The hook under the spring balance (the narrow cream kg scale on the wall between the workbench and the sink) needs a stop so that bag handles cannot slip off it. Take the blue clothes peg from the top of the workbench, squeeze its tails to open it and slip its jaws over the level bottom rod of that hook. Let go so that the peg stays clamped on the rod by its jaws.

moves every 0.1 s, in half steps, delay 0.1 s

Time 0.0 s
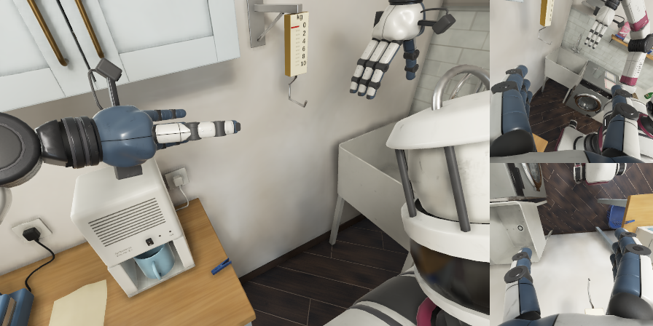C536 R576553390500600500410500456126t500425645i523574647m500574647r477574647e626534342 L479545339573528562568473432126t500576645i523426647m500426647r477426647e420573239

hold
Ri500503499r500503499
Ri500511495r500511495
Ri500517491r500517491
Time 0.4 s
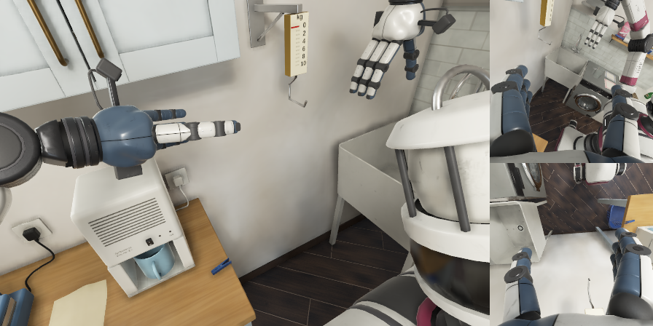C536 R576553390500600500410500456126t500425645i523575646m500574647r477575646e626534342 L479545339573528562568473432126t500576645i523426647m500426647r477426647e420573239

Ri500521487r500521487
Ri500517489r500517489
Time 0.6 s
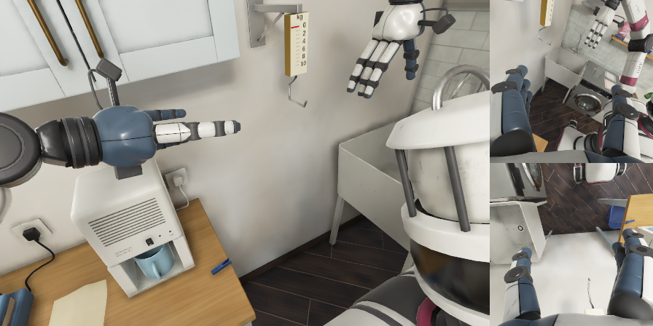C536 R576553390500600500410500456126t500425645i523586641m500574647r477586641e626534342 L479545339573528562568473432126t500576645i523426647m500426647r477426647e420573239

Ri500512492r500512492
Ri500508494r500508494
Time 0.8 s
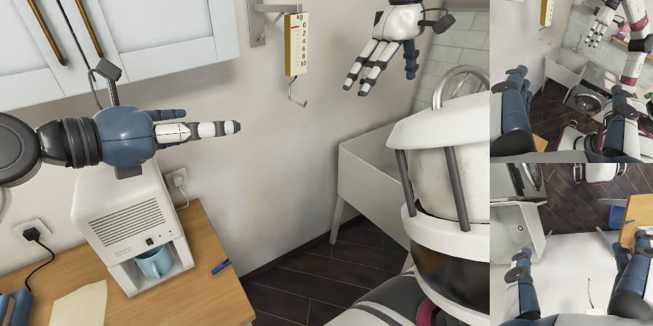C536 R576553390500600500410500456126t500424645i523597634m500574647r477597634e626534342 L479545339573528562568473432126t500576645i523426647m500426647r477426647e420573239

hold
Rt500501500m500499500
R491508500499496502500t500509500m500491500
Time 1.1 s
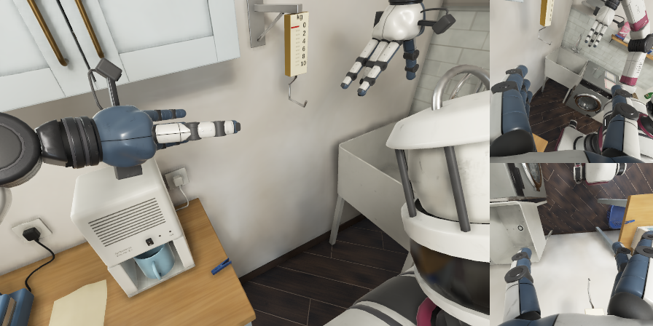C536 R576553390500600500410500456126t500424645i523602630m500574647r477602630e626534342 L479545339573528562568473432126t500576645i523426647m500426647r477426647e420573239

R479518498499492502500t500512500m500488500
R462534495498484504500t500511500m500489500e501512519
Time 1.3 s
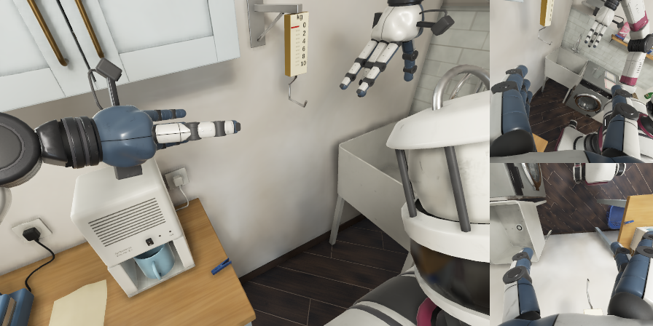C536 R575554390499600500411499454121t500429646i523603629m500568647r477603629e626534342 L479545339573528562568473432126t500576645i523426647m500426647r477426647e420573239

R445548493496478507500t500509499m500490499e502520533
R431560492495472509500t500507499m500489499e499530547
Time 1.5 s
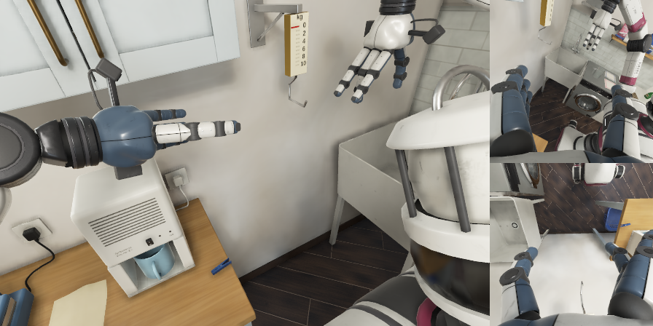C536 R570558389498600499414498449107t500436645i523603629m500561647r477603629e626535344 L479545339573528562568473432126t500576645i523426647m500426647r477426647e420574239

R423568490494470511500t500507500m500489500e493532551
R419572490494468511500t500507500m500488500e485528544
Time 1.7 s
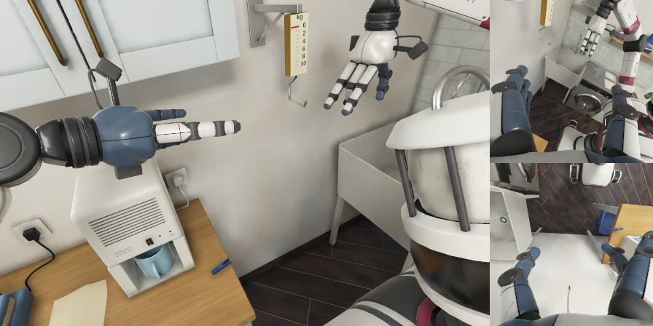C536 R563564388496600497420495440096t500440645i523603629m500554646r477603629e626537348 L480545339573528562568473432126t500576645i523426647m500426647r477426647e420573239

R419574490496466512500t500507500m500487500
R419574490495466513500t500508500m500488500
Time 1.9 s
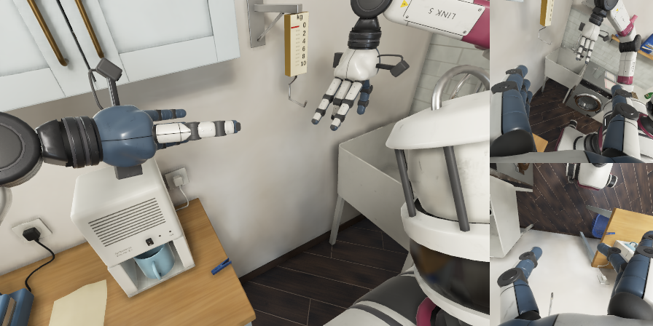C536 R554572387493600494428491432086t500443645i523603629m500547647r477603629e624540353 L479545339573528562568473432126t500576645i523426647m500426647r477426647e420573239

R420576488497466514500t500508500m500488500
R419576490497466514500t500509500m500488500
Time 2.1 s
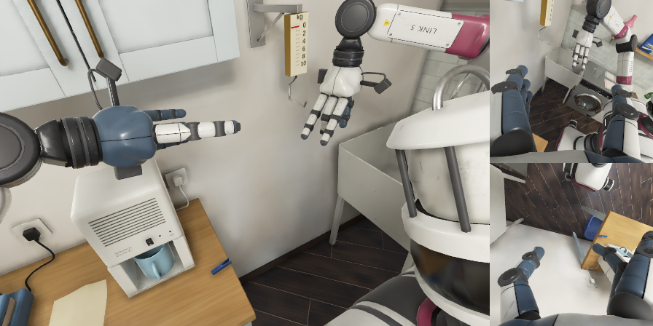C536 R546580386490599492437487424075t500447645i523603629m500540647r477603629e622543357 L479545339573528562568473432126t500576645i523426647m500426647r477426647e420573239

R419576490497466514500t500509500m500488500
R419578490499466515500t500510500m500495500
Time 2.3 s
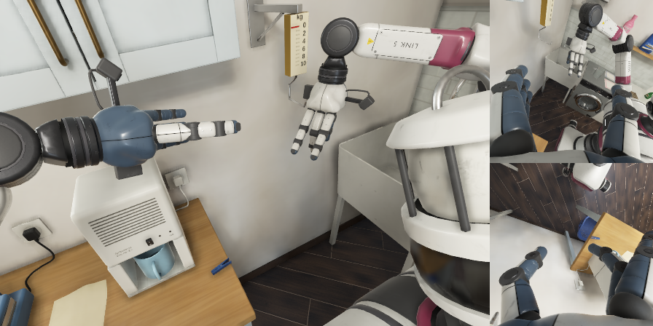C536 R537587384487598489447484417064t500452645i523603629m500533647r477603629e618545360 L479545339573528562568473432126t500576645i523426647m500426647r477426647e420573239

R420578488500468516500t500509500m500495500
R422578489500468516500t500511500
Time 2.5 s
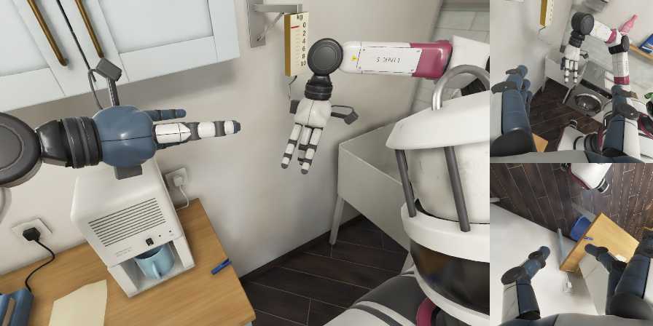C536 R529596383483598487459481411054t500457645i523603629m500529647r477603629e614548364 L479545339573528562568473432126t500576645i523426647m500426647r477426647e420573239

R422580489500468516500t500511500
R423582490500466516500t500511500
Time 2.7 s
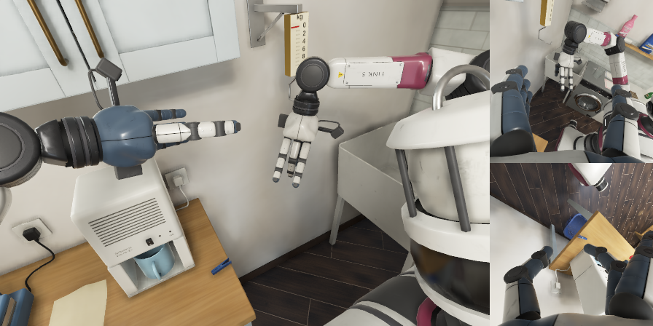C536 R521603382480597485470479407047t500462645i523603629m500527647r477603629e610551367 L479545339573528562568473432126t500576645i523426647m500426647r477426647e420573239

R423582490500468516500t500507498i500499501m500487497r500499501
R425582491502468517500t500504500i500499500m500499500r500499500
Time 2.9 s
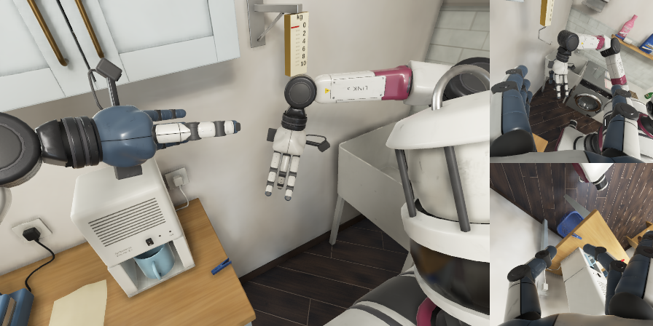C536 R513612381477596482483478404040t500468645i523603629m500526647r477603629e605556371 L479545339573528562568473432126t500576645i523426647m500426647r477426647e420573239

R426584490504468518500t500507498m500492498
R426586490504468518500t500502500i500501499m500506501r500501499
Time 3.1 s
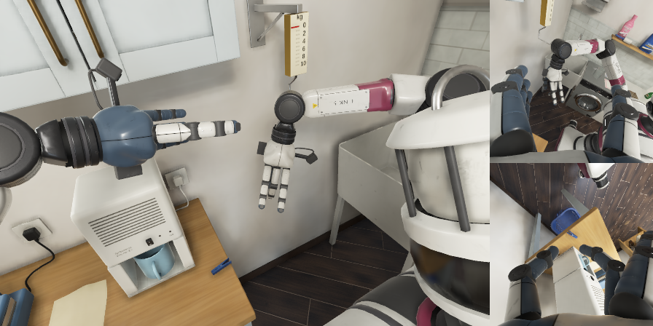C536 R505620380474594480495478403033t500471645i523601631m500521646r477601631e599560374 L479545339573528562568473432126t500576645i523426647m500426647r477426647e420573239

R428586490504468518500i500504496r500504496
R431588490504470518500i500504496r500504496
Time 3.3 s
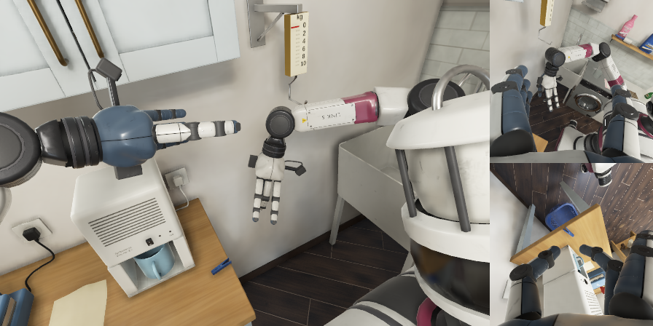C536 R498629378471593477507478403031t500473644i523599632m500522646r477599632e594566376 L479545339573528562568473432126t500576645i523426647m500426647r477426647e420573239

R433590489506470519500i500504496r500504496
R435592490506470519500
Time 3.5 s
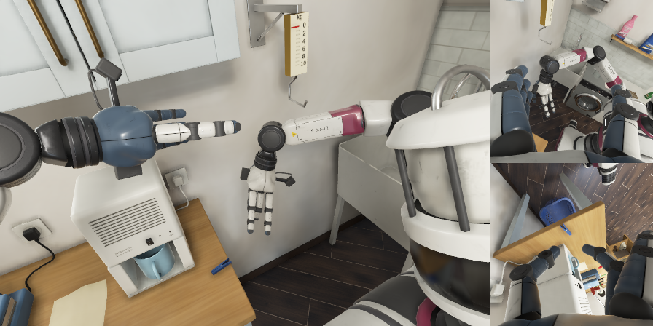C536 R491638377468591475519480404035t500473644i523600632m500525646r477600632e588573379 L479545339573528562568473432126t500576645i523426647m500426647r477426647e420573239

R437592491506470519500i500504496r500504496
R439596490507470520500
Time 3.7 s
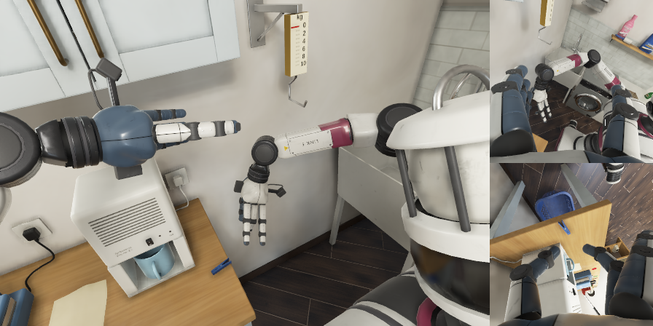C536 R484647376465590473531483406036t500473644i523600632m500526646r477600632e583580380 L479545339573528562568473432126t500576645i523426647m500426647r477426647e420573239

R445598488507470520500
R454594489508474518500
